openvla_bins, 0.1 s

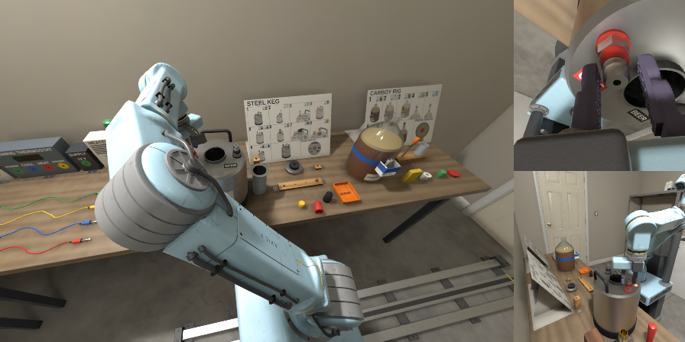R -218 -64 561, 0 68 73, 43 -66 62, 29. Camera 633, 0 -68 -73

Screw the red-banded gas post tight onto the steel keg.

130 128 128 128 102 100 103
